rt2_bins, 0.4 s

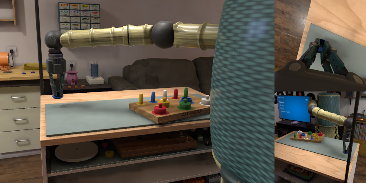R 916 224 83, 1 0 -100, -23 -97 0, 14. Camera -240 675 380, 76 -61 -24, -62 -79 2

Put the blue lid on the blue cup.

0 91 79 166 128 128 128 255
